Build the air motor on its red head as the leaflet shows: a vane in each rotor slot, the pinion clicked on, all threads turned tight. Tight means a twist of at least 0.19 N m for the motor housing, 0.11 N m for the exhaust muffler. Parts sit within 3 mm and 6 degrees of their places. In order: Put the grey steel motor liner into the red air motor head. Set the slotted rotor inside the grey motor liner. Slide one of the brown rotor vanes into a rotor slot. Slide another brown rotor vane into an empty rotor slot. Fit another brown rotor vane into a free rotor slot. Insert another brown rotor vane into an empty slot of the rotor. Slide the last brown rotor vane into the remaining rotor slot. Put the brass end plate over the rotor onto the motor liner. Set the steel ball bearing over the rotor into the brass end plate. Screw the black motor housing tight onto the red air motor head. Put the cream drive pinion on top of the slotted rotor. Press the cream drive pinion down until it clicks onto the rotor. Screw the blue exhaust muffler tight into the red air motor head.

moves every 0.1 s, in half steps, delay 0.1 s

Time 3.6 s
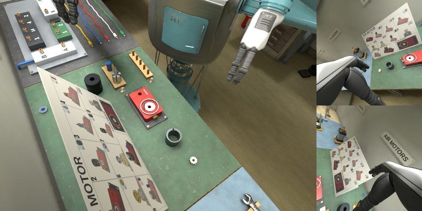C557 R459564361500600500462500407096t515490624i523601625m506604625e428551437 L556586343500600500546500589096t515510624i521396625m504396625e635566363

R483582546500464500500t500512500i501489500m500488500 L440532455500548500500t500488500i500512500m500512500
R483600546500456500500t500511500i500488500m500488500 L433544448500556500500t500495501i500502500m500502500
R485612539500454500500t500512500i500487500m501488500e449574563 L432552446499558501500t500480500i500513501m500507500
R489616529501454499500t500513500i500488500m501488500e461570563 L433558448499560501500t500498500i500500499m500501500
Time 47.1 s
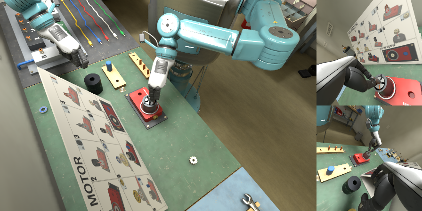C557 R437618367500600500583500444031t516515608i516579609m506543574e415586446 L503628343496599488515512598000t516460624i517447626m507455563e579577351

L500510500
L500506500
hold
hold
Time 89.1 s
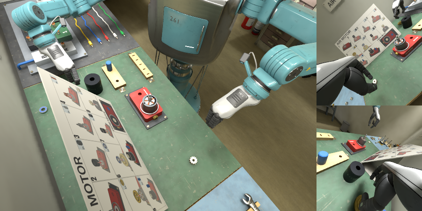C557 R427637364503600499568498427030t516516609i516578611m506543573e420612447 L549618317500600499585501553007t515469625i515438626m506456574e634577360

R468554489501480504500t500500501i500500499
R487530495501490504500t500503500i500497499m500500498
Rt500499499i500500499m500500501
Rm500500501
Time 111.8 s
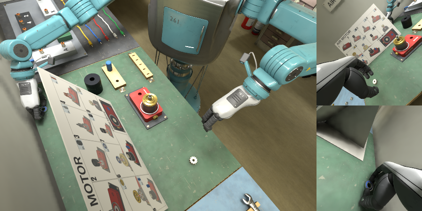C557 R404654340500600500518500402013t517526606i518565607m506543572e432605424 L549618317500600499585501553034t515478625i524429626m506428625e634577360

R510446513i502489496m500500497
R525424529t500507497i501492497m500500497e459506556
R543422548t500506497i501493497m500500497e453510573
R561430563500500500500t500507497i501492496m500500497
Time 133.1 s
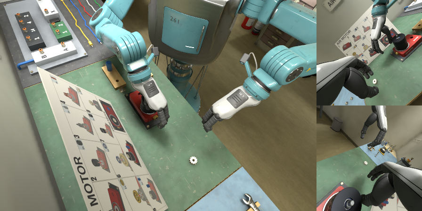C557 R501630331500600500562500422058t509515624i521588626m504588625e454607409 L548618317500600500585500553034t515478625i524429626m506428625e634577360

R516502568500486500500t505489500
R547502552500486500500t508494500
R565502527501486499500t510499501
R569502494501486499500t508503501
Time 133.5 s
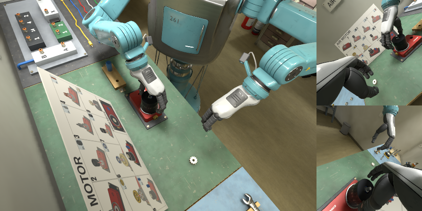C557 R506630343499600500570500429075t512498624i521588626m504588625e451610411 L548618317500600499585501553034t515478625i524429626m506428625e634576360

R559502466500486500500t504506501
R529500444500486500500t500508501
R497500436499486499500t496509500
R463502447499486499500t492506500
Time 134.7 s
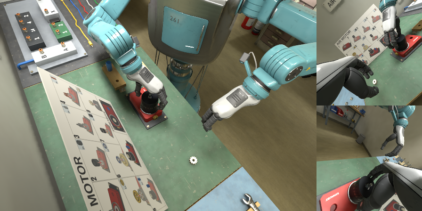C557 R501630344500600500587500451072t512501624i521588626m504588625e450609412 L548618317500600499585501553034t515478625i524429626m506428625e634576360

R500502500500500500500t502504501
hold
hold
Rt500501500
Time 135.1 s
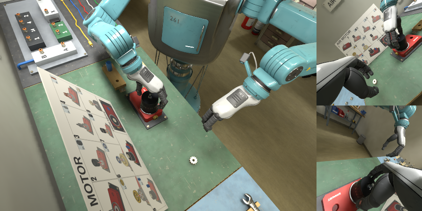C557 R501631344500600500587500451069t515504625i521588626m504588625e450610412 L549618317500600499585501553034t515478625i524429626m506428625e634576360

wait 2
Rt500504500i500496500m500495500
hold
Ri500496500m500495500
Rt500503500i500495500m500495500
Rt500503500m500495500
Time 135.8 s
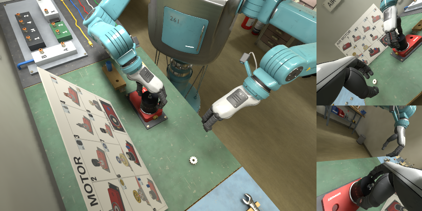C557 R501631344500600500587500451061t515508625i521584626m504584626e450610412 L549618317500600499585501553034t515478625i524429626m506428625e634576360

Rt500503500i500495500m500495500
Rt500504500i499500500m500499500
Rt500503500i500498500m500499500
Rt500509499i500494499m500497499
Rt501514499i500490499m500494499
R500500500500508500500t501515499i500490499
R500500500500522500500t501516498i499488498m500492498
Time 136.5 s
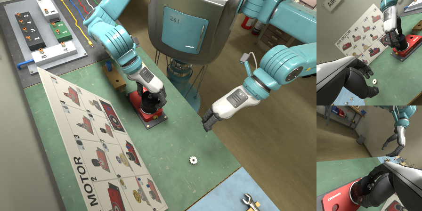C557 R501631344500600500587500451053t515512625i521580625m504580625e450610412 L549618317500600499585501553034t515478625i524429626m506428625e634576360

R499500499500540500500i499489499
R500500497500556500500t503516498
R500500497500564500500
R499500499500566500500
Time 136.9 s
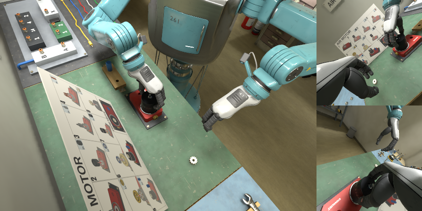C557 R501631344500600501567501426052t512511624i522578625m504579625e448612414 L549618317500600499585501553034t515478625i524429626m506428625e634576360

R499500499500558500500t506517498m500493499e497502503
R499500499499542499500
R500500500500498500500t510517499
hold
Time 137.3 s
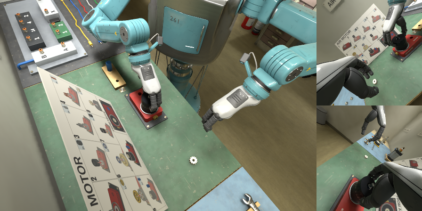C557 R501631343500600500539500408052t509512624i522579626m504579625e447613415 L549618317500600499585500553034t515478625i524429626m506428625e634576360

Rt511517498i498489498
hold
hold
R500500500500500500500
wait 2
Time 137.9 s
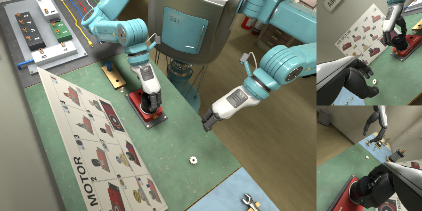C557 R500631343500600500545500411052t513512624i522579625m504578625e447612415 L548618317500600499585501553034t515478625i524429626m506428625e634576360

hold
hold
R504500502t505509500i499494500m500497500 L492508483500498500500
R506498503500500500500t499500500i500499500m500499500 L482520464500494500500
R506498503501498499500t500499500i500501500m500501500 L469540441500492500500
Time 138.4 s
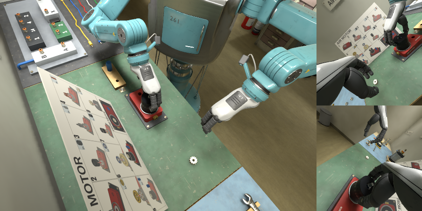C557 R501631343500600500546500411053t513511624i522580626m503579626e447612415 L547620313500600500583500555034t515478625i524429626m506428625e632577358

R504496502t501499500i500502500m500502500 L463562427500488500500
R501484501500502500500t501498500i500502500m500502500 L465584431500488500500
R500470503t501498500i500503500m500502500 L473594446500488500500e450532479
R494452508t501494500i500507500m501508500 L484582469500490500500
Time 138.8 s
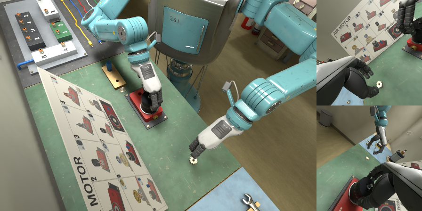C557 R501629344500600500546500411058t513509624i522582626m503581626e447612414 L540633300500600501579500561034t515478625i524429626m506428625e622581354

R483444519500498500500t502496500 L493558487497492500500
R458448546500494500500 L497528497
R435462571500490500500t501500500
R422478586500488500500
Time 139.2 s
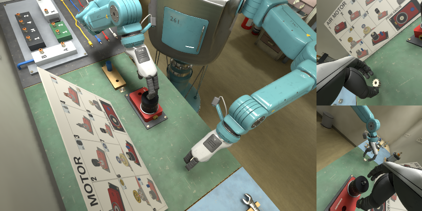C557 R493617353500600500549500413069t515505624i522588626m504589626e439608418 L539644297500600500576500565034t515478625i524429626m506428625e617586352

R419488589501488499500 L500500500
R419498589503488500500
R418506590501488501500
R418516590501490501500
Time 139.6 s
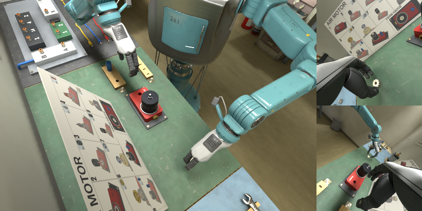C557 R478616369500600500556500417068t515505624i522588626m504589626e428610431 L539644297500600500576500565034t515478625i524429626m506428625e617586352

R422526589503490500500
R429540579501488499500
R439550567501490499500
R459552544501492501500
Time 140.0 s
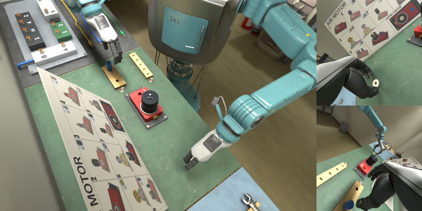C557 R462622387500600499562499422068t515505624i522588626m504589626e418612454 L539644297500600500576500565034t515478625i524429626m506428625e617586352

R480544522
R494526508
hold
hold
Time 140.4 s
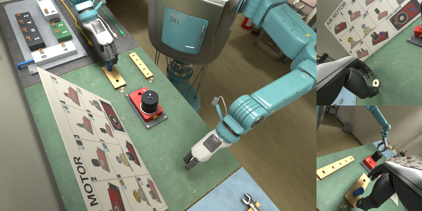C557 R458630392500600500564500423068t515505624i522588626m504589626e416614467 L539644297500600500576500565034t515478625i524429626m506428625e617586352

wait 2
L500508500
L500516500
L499520499501500501500
R499500499500498500500 L499522499
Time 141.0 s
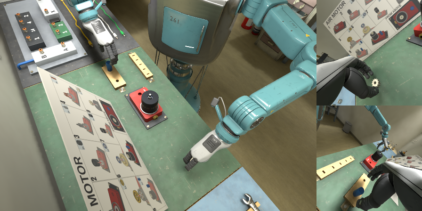C557 R458630392500600500564500423068t515505624i522588626m504589626e416614467 L539645297500600500576500565034t515478625i524429626m506428625e617587352

L500520500
L500516500
R501500501
hold
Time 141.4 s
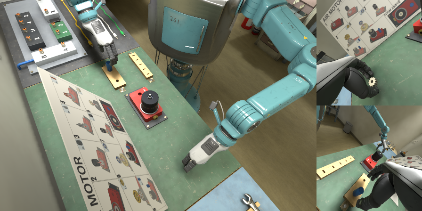C557 R458630392500600500565500424068t515505624i522588626m504589626e416614466 L539649297499600500576500565034t515478625i524429626m506428625e617589352

L500500500
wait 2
Lt500495500i500506500m500505500
hold
Lt500495500i500506500m500505500
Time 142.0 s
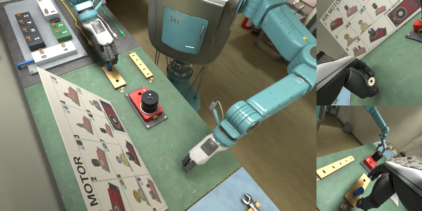C557 R458630392500600500565500424068t515505624i522588626m504589626e416614467 L538650297499600500576500565029t515475625i524432626m506431625e617589352

Lt500495500i500506500m500505500
Lt500495500i500506500m500505500
Lt500498500i500504500m500505500
Lm500501499
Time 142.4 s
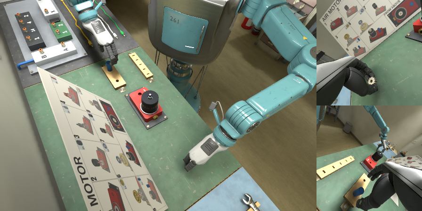C557 R458630392500600500565500424068t515505624i522588626m504589626e416614467 L538650297499600500576500565020t515472625i524438626m506437626e617589352

Lt501493498i499504499m500502499
Lt501487496i499506498m500504498
Lt501485496i499508498m500506498
L499490501i499508497
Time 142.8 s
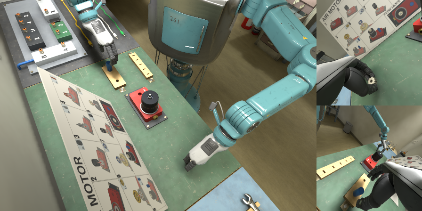C557 R458630392500600500565500424068t515505624i522588626m504589626e416614467 L539650297499600500576500565018t515470624i524438626m506437625e617589352

L499472501
L494444508500502500500t502486496i498508497
L483418522500504500500e504460502
L467408540500506500500e493450498
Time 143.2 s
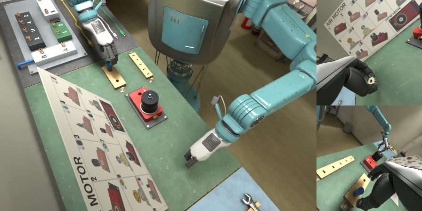C557 R458630392500600500565500424068t515505624i522588626m504589626e416614467 L537639299499600500577501564018t515470624i524439626m506437625e618584352

L448414561501506499500e483456497
L435430579501506499500e477462497
L429446588500506500500
L425460592500506500500
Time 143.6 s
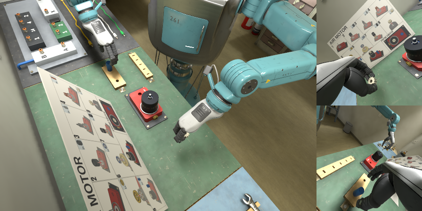C557 R458630392500600500565500424068t515505624i522589626m504589626e416614467 L526624313500600500580500560017t515470624i524439626m506437625e615577352

L420472596500506500500
L420484596500506500500
L423492593501506501500e438482496
L436502578e441484499
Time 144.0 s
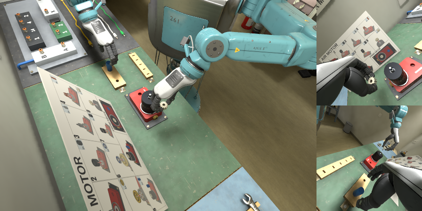C557 R458630392500600500565500424068t515505624i522588626m504589626e416614467 L509619333500600500582500557017t515470624i524439626m506437625e604572350

L454508556500504500500
L472508532
L490506513
hold
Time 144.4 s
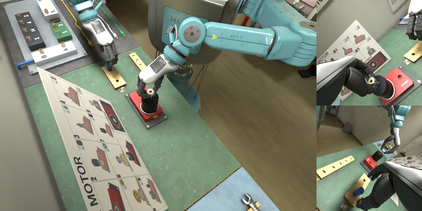C557 R458630392500600500565500424068t515505624i522588626m504589626e416614467 L500620344500600500583500555017t515470624i524439626m506437625e594570350

hold
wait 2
Rt500506500i499495500m500494500 L501500499500498500500
Rt500512500i499490500m500489500 L501502499499494501500
Rt500512500i500489500m500488500 L501506499499494501500
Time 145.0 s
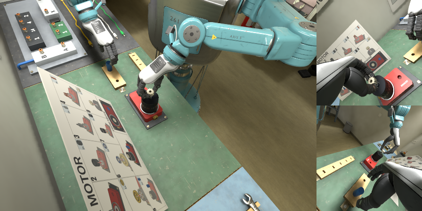C557 R458630392500600500565500424062t515508624i521586626m504585626e416614467 L500620344500600500583500556017t515470624i524439626m506437625e594571350

Rt500511500i500489500m500488500 L501510501
Rt500501500i500499500m500499500 L500512500
Rt501506499i500496499m500497499 L500512500
Rt500502500i500496500m500497500 L500514500
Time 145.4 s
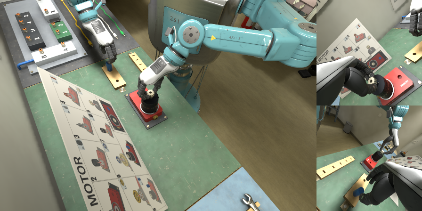C557 R458630392500600500565500424041t515519624i521575626m504574626e416614467 L500622344499600499582501558017t515470624i524439626m506437625e594571350

Rt500503500m500496500 L500512500
Rt500503500i500497500m500498500 L500510500
Rt500499500i500499500
Rt500501500 L500500500
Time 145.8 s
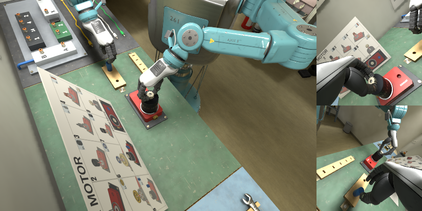C557 R458630392500600500565500424034t515522624i521571626m504571625e416614467 L500624344499600499582501558017t515470624i524439626m506437625e594573350

hold
Rt500501500
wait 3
Lt503487497
Lt501494499i499504499m500503499
Lt499500500i500499500m500499500
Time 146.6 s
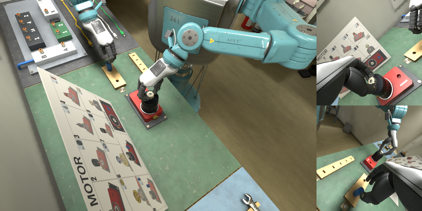C557 R458630392500600500565500424034t515522624i521571626m504571625e416614467 L500624344499600499582501558018t515470625i524439626m506437625e594573350

L500500500500502500500t500501500
L501500499500504500500t500501500i500498500m500498500
L501496499t500502500i500498500m500498500
L500492500t500503500i500497500m500497500
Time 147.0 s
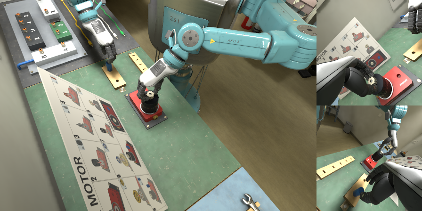C557 R458630392500600500565500424034t515522624i521571626m504571625e416614467 L501624344499600500583501556022t515472625i525436626m506435625e594573350

L500488500t500504500i500495500m500496500
L500488500t500502500i499496500
L500488500
L496490498
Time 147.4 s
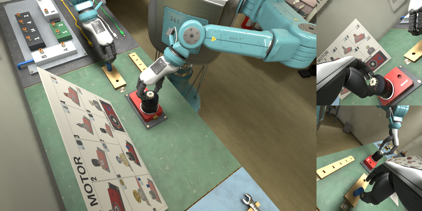C557 R458630392500600500565500424034t515522624i521571626m504571625e416614467 L501622344499600499583501556029t515476625i524431626m507431625e595572350

L493494496
L492498494501498499500
L490498493
L490498493500498500500
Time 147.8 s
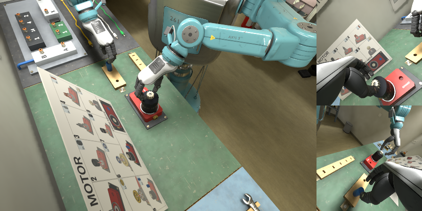C557 R458630392500600500565500424034t515522624i521571626m504571625e416614467 L499620343500600500582500557030t515476625i524431626m507431625e593571350

L490498496500498500500
L492500494
L490500493
L490500493
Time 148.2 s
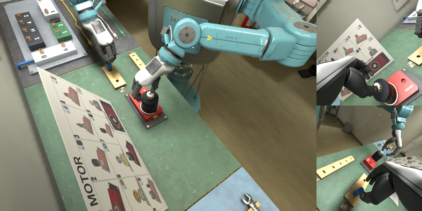C557 R458630392500600500565500424034t515522624i521571626m504571625e416614467 L497620341500600500581500558030t515476625i524431626m507431625e591571350

L490500493
L492502494
L494506497
L499508499
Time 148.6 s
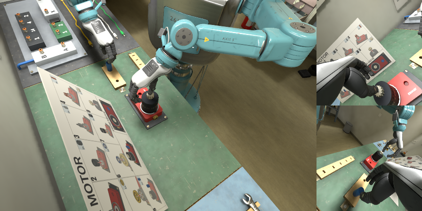C557 R458630392500600500565500424034t515522624i521571626m504571625e416614467 L495621340500600500582500558030t515476625i524431626m507431625e589572350

L500510500
L501514499
L501518499
L501522499
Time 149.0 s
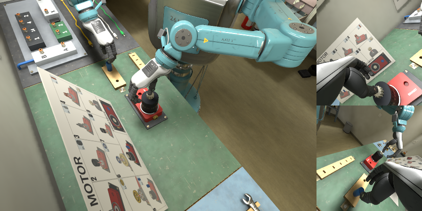C557 R458629392500600500565500424034t515522624i521571626m504571625e416614467 L495621340499600500582501558030t514475624i524431626m507431625e589572350

L501526499
L501528499t502499500
L503530497
L503532497t503499500
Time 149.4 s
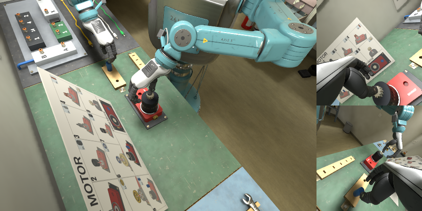C557 R458629392500600500565500424034t515522624i521571626m504571625e416614467 L495621340500600500582500558029t513475624i524431626m507431625e588572350

L503534497
L502538496t504500501
L502540496t504500501
L503542497
L503546497t505500501
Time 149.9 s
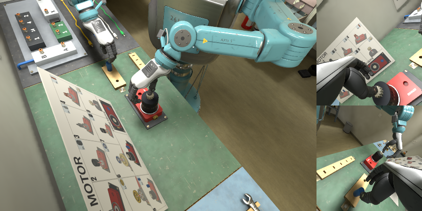C557 R458629392500600500565500424034t515522624i521571626m504571625e416614467 L495622340500600500582500558029t513475623i524431626m507431625e588573350

L502548496
L502552496
L502504496t506500502
hold
L497504497t505501502
hold
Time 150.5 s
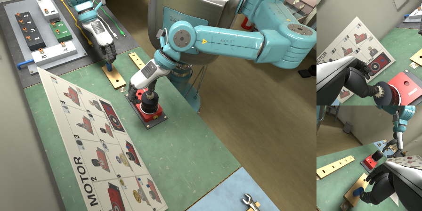C557 R458630391500600500565500424034t515522624i521571626m504571625e416614467 L495621339501600501582499558031t516477625i524431626m507431625e588573350

Lt503499500
hold
L499508501500500500500t503499499
R499506499 L501508501
R497512497 Lt502499499
